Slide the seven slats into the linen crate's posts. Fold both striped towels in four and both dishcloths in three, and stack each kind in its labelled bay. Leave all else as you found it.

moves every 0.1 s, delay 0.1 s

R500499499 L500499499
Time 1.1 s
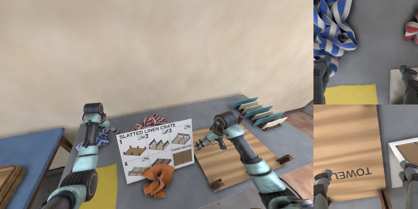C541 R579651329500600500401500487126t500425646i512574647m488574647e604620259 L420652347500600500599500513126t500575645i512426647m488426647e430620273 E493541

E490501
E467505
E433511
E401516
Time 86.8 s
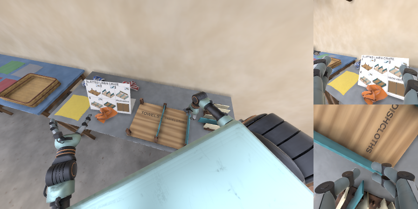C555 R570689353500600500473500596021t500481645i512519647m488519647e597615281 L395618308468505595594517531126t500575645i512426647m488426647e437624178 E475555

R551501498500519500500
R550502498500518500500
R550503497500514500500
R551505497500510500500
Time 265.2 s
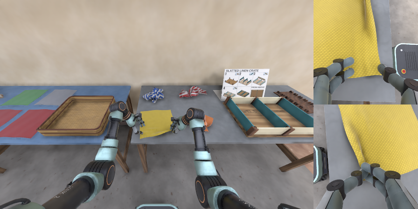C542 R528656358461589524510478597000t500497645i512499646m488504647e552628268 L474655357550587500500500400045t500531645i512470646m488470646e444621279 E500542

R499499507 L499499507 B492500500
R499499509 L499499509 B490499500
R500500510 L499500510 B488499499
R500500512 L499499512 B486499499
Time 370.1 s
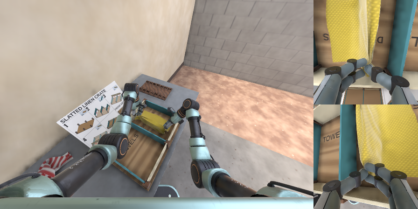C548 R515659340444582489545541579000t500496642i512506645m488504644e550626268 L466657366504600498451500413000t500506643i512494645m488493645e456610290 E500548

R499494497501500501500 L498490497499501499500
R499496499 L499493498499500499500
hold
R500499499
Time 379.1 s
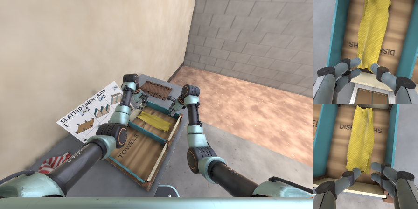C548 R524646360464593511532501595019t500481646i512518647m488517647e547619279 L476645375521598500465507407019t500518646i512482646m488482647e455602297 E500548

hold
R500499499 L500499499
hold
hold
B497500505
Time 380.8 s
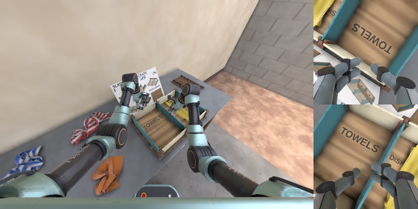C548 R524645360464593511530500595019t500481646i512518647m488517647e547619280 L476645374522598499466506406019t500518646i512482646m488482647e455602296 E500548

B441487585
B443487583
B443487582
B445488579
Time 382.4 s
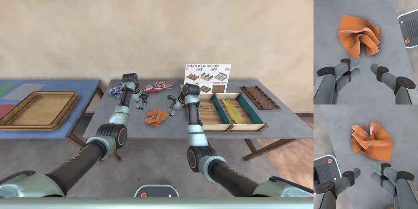C548 R524645361464593511530500595019t500481646i512518647m488517647e547619280 L476645374522598499466507406019t500518646i512482646m488482647e455602297 E500548

hold
hold
hold
hold
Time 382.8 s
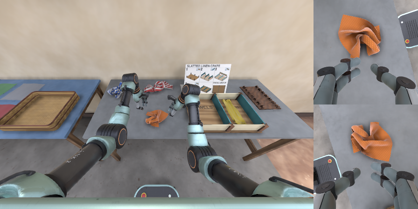C548 R524645361464593511530500595019t500481646i512518647m488517647e547619280 L476645374522598499466506406019t500518646i512482646m488482647e455602297 E500548

hold
B501502500
B505511500
B511524500
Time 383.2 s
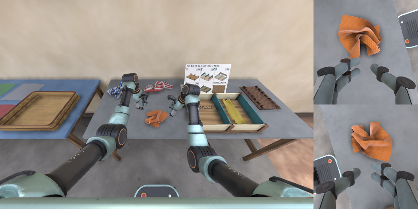C548 R524645361464593511530500595019t500481646i512518647m488517647e547619280 L476645374522598499466506406019t500518646i512482646m488482647e455602297 E500548

B518539499
B523548499
B525554500
B524553500
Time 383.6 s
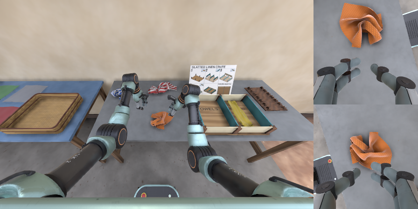C548 R524645361464593511530500595019t500481646i512518647m488517647e546619280 L476645374521598499466506406019t500518646i512482646m488482647e454602297 E500548

B522548499
B517536499
B511524500
hold
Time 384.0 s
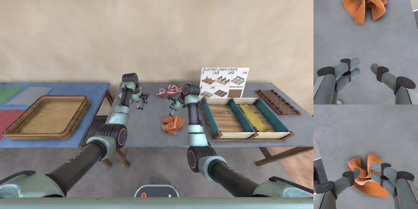C548 R525645360465593511530500595019t500481646i512518647m488517647e549619279 L476645373522597499466506406019t500518646i512482646m488482647e457602296 E500548

hold
hold
hold
hold
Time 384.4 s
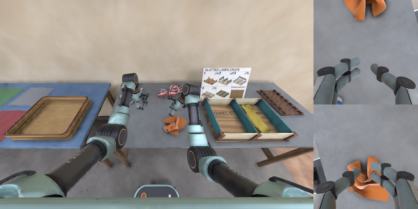C548 R524645360464593511530500595019t500481646i512518647m488517647e546619280 L476645374522598499466506406019t500518646i512482646m488482647e455602297 E500548

hold
hold
hold
R503499499500498500500t500497500i500503500m500504500
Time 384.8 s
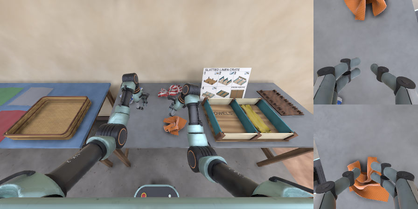C548 R524645360464593511530500595019t500481646i512518647m488517647e547619279 L476645374522598499466506406019t500518646i512482646m488482647e455602296 E500548

R504500500500495499500t500491500i500509500m500510500
R507500502501491498500i500509500
R511500502501488498500
R514500502501485497500
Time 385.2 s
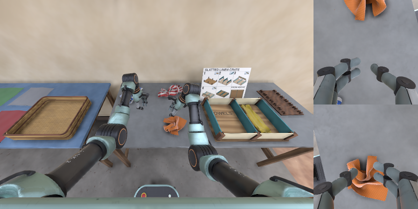C548 R526645361465593509523499597033t500474646i512524647m488524647e549618281 L476645374522598499466506406019t500518646i512482646m488482647e455602297 E500548

R515501502501483497500
R516501503501481497500
R515502503501481497500
R514502503501481496500
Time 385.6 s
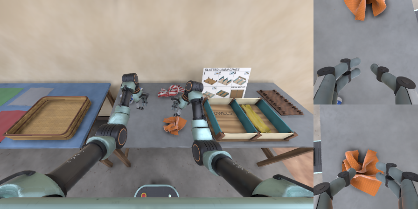C548 R532646362467594502499498600038t500472646i512527647m488527647e553615286 L476645374522598499466506406019t500518646i512482646m488482647e455602297 E500548

R514503503501482496500
R513504502501482497500
R512504502502481497500
R512504502502481496500
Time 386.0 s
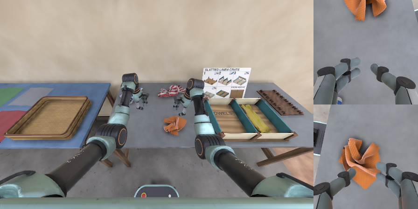C548 R538647364472596495472497596038t500472646i512527647m488527647e556612290 L476645374522598499466506406019t500518646i512482646m488482647e455602297 E500548

R511504502501481496500
R510505502501482496500
R509505502501482497500
R508505501501482497500
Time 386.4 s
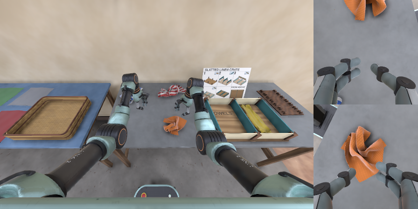C548 R543650365480597490446498584038t500472646i512527647m488527647e557609293 L476645374522598499466506406019t500518646i512482646m488482647e455602296 E500548

R508505501501481496500
R507505501502482497500
R506506500503481497500
R506507500503481498500
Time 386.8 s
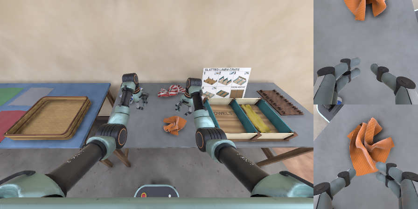C548 R546652366487598487426499567038t500472646i512527647m488527647e556606295 L476645374522598499466506406019t500518646i512482646m488482647e455602296 E500548

R506507500503482499500
R506508500504482499500
R506509500504482499500
R505510499504481499500
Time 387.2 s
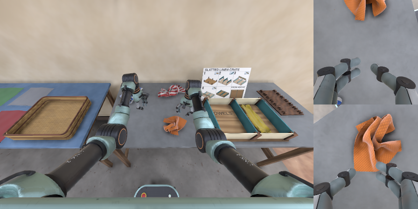C548 R549655366493599489410498544038t500472646i512527647m488527647e556608294 L476645374522598499466506406019t500518646i512482646m488482647e455602296 E500548

R505511499504481499500
R504512499504482499500
R504512500504482499500
R503513500504481499500
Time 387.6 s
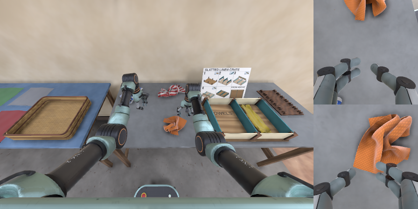C548 R551660366496600493402498518038t500472646i512527647m488527647e556610291 L476645374522598499466506406019t500518646i512482646m488482647e455602297 E500548

R503513500504482499500
R502512499504484499500
R502510499503486499500
R501507499502490499500
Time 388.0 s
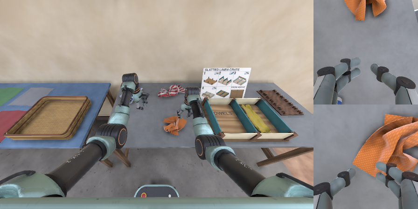C548 R553666367499600498400499492038t500472646i512527647m488527647e556613289 L476645374522598499466506406019t500518646i512482646m488482647e455602296 E500548

R500505499502494499500
R499502499501497500500
hold
hold
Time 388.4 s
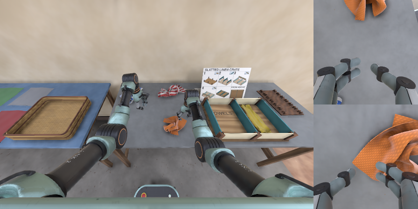C548 R553669367500600500402500482038t500472646i512527647m488527647e555614287 L476645374522598499466506406019t500518646i512482646m488482647e455602296 E500548

hold
R501507499
R501514499500500501500
R500518499
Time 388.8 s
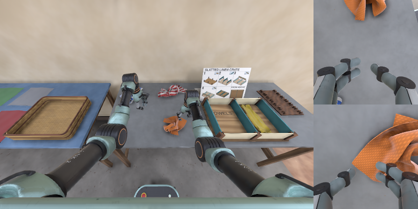C548 R553671367500600500402500481038t500472646i512527647m488527647e556614287 L476645374522598499466506406019t500518646i512482646m488482647e455602297 E500548

R500517499500500501500
R500517499
R500516499
R500509499
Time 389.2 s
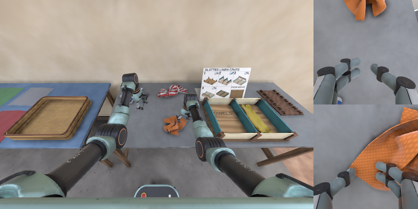C548 R553678367498600499402498481038t500472646i512527647m488527647e556614288 L476645374522598499466506406019t500518646i512482646m488482647e455602297 E500548

hold
Rt500499500
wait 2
R499501499t500505500i500495500m500494500
R498501498
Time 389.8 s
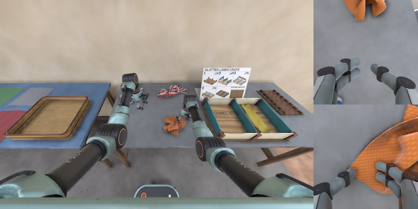C548 R553680367499600500402499481037t500473645i512527647m488527647e556613288 L476645374522598499466506406019t500518646i512482646m488482647e455602297 E500548

R497501498500500501500t500505500i500495500
R497501498t500505500i500495500m500494500
R497501498t500504500i500495500
R497501498t500505499i500496499m500496499
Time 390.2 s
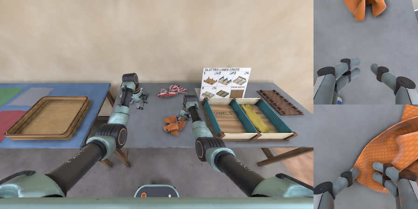C548 R552680367498600500402498481024t500479645i512521647m488520647e556614288 L476645374522598499466506406019t500518646i512482646m488482647e455602297 E500548

R498501498500500501500t500516494i500488496m500487495
Rt500524489i500481493m500481492
Rt500516493i500486495m500486495
Rt500505499i500495499m500494499
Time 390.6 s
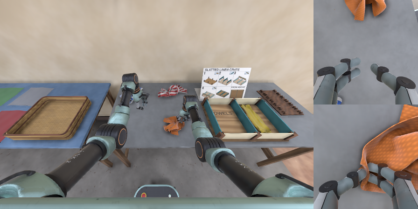C548 R552680366497600500402497481000t500493641i512510643m488509643e556614287 L476645374522598499466506406019t500518646i512482646m488482647e455602297 E500548

Rt500501500i500498500m500497500
Rt500499501i500500501m500499500
Rt500501500i500498500m500498499
Rt500510496i500491497m500491497
Rt500520489i500484492m500483492
Rt500521488i500483492m500482492
Ri500483492m500481491
hold
Rt500521488i500483492
Rm500480490
hold
Rt500521487
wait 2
R499497499 L497499498499499498500
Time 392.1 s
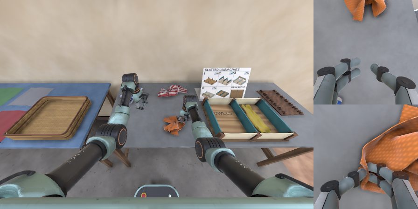C548 R552680367497600500402497481000t500493642i512509644m488510645e556614287 L476645374522598499466506406019t500518646i512482646m488482647e455602297 E500548

R499494499500501500500 L494499497499498496500
R498490498 L490500495498497494500
R498486498501502500500 L488500493497496491500
R497483498 L485500493495495489500
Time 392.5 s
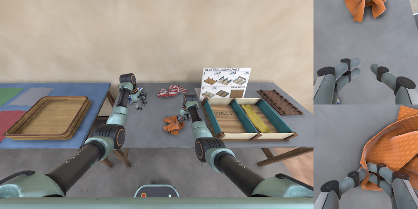C548 R551678366497600500402497482000t500493642i512509644m488510645e556614287 L474645373527596498469506405019t500518646i512482646m488482647e452603296 E500548

R496480498501503501500 L484500492495494487500
R495478497501505502500 L484500492495494487500
R495477496502507503500 L487500491496495488500
R495476496503510505500 L489500492497496490500
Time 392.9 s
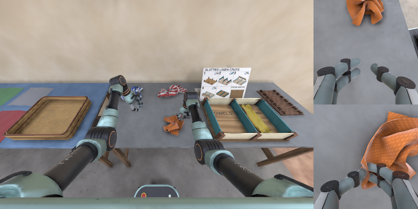C548 R550670366496600502401496487000t500493642i512509644m488510645e555616285 L468645370543590494478504403019t500518646i512482646m488482647e442606295 E500548

R494476495503512507500 L490500492497496491500
R494475494503513507500 L491500493498496491500
R493474494504514507500 L491501492498497492500
R492474494504514507500 L492502493498497492500
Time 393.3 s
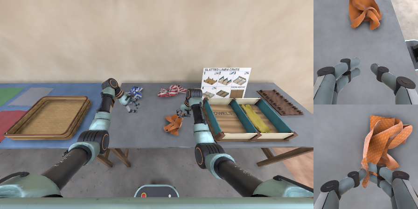C548 R547660364488599508401488503000t500493642i512509644m488510645e555618282 L464645367556583494484503401019t500518646i512482646m488482647e434609292 E500548

R491474494504514508500 L492502493498496492500
R491474495503514508500 L493502493498496492500
R490473495503514508500 L494501494498497492500
R490473495503513508500 L495501495498497492500
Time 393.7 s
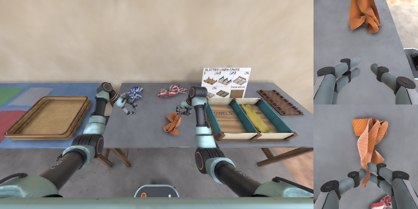C548 R543649362480597517405477522000t500493642i512509644m488510645e556621278 L461646364565576494490501401019t500518646i512482646m488482647e429611289 E500548

R490474496503513508500 L496502495499497492500
R490474496502512510500 L497502496499497493500
R489474497502512511500 L497502496499498493500
R489474497501512511500 L497502496500498494500
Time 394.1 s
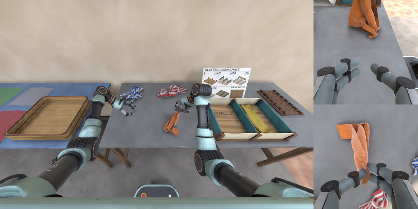C548 R539638361472593525415464538000t500493642i512509644m488510645e555622277 L459646363574568496494500400019t500518646i512482646m488482647e425612287 E500548

R488474497501511511500 L497502496500498494500
R487474497501511511500 L498502496500498494500
R487473497501512512500 L498503497500498494500
R488473498501511512500 L499503497500498494500
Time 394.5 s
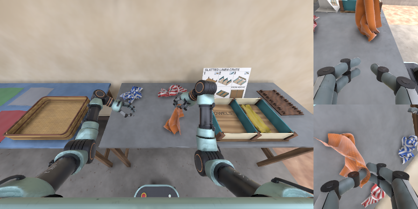C548 R533626360463587532430451551000t500493642i512509644m488510645e554622277 L458647362580560497497500400019t500518646i512482646m488482647e422614284 E500548

R489472498502511511500 L499502497500498494500
R489470498502511511500 L500503496500498494500
R490468498501510512500 L500502497500499494500
R491466499500510513500 L500503496500500493500
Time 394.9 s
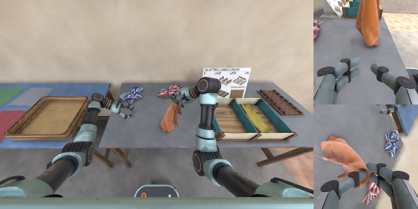C548 R528615360455580541448440560000t500493642i512508644m488510645e553621277 L458649361585553500500500400019t500518646i512482646m488482647e420615282 E500548

R492466499500510513500 L501502497500500493500
R492467499501509512500 L502502497500500493500
R493471498501507510500 L502501497500500494500
R496479498500505507500 L501501498500500496500
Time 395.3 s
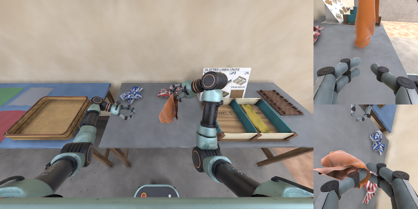C548 R524600360448571548469432566000t500494642i512508644m488510645e552619280 L458650360590544500500500400019t500518646i512482646m488482647e420614282 E500548

R498486499500503505500 L501501498500500498500
R499492499
hold
hold
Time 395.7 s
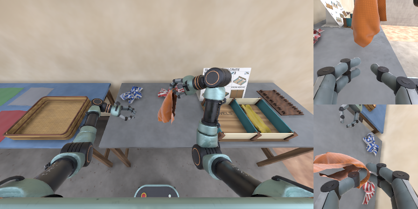C548 R523594360445566551478430568000t500494642i512508644m488510645e552618282 L459650359591541500500500400019t500518646i512482646m488482647e420614282 E500548

hold
hold
hold
hold
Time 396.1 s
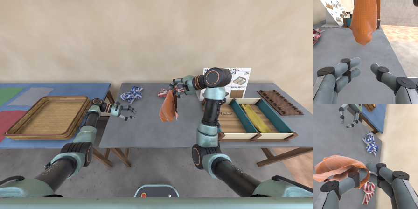C548 R523594360445566551478430567000t500494642i512508644m488510645e552618282 L459650359591541500500500400019t500518646i512482646m488482647e420614282 E500548

hold
hold
hold
hold
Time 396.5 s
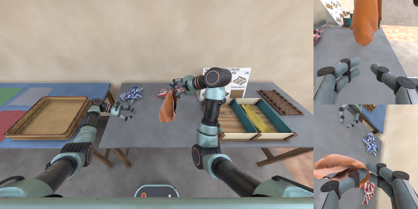C548 R523594360445566551478430567000t500494642i512508644m488510645e552618282 L459650359591541500500500400019t500518646i512482646m488482647e420614282 E500548

hold
hold
hold
hold
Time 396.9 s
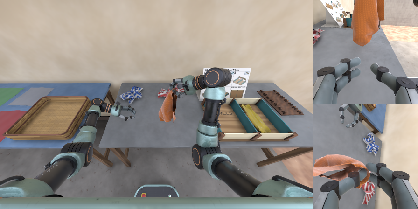C548 R523594360445566551478430567000t500494642i512508644m488510645e552618282 L459650359591541500500500400019t500518646i512482646m488482647e420614282 E500548

hold
hold
hold
hold
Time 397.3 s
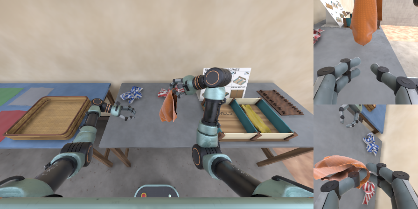C548 R523594360445566551478430567000t500494642i512508644m488510645e552618282 L459650359591541500500500400019t500518646i512482646m488482647e420614282 E500548

hold
hold
hold
hold
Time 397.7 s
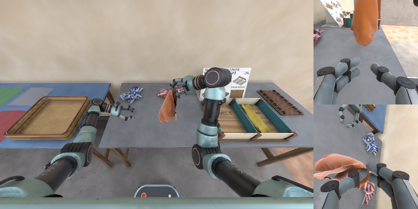C548 R523594360445566551478430567000t500494642i512508644m488510645e552618282 L459650359591541500500500400019t500518646i512482646m488482647e420614282 E500548

hold
hold
hold
hold
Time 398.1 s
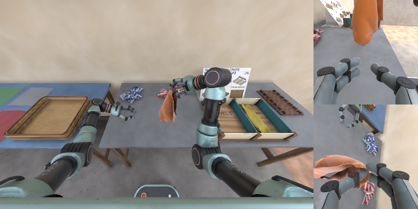C548 R523594360445566551478430567000t500494642i512508644m488510645e552618282 L459650359591541500500500400019t500518646i512482646m488482647e420614282 E500548

hold
hold
R500500499499501501500
R500499499498503502500
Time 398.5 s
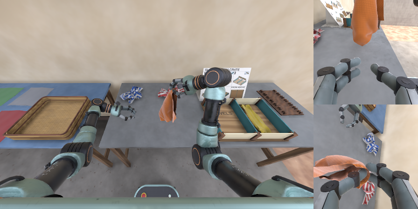C548 R523594360445566551478430567000t500494642i512508644m488510645e552618282 L459650359591541500500500400019t500518646i512482646m488482647e420614282 E500548

R500499500497504503500
R499499500496505504500
R499500500494506506500
R498499500493507507500
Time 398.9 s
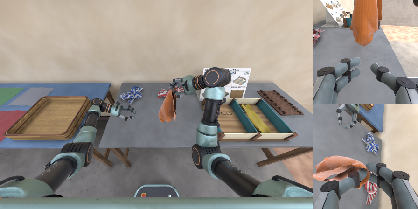C548 R523594360445566551484432571000t500494642i512508644m488510645e552618282 L459650359591541500500500400019t500518646i512482646m488482647e420614282 E500548

R499499500493507506500t500520488
R499499500493508507500
R499500500493508507500
R499500500493508507500
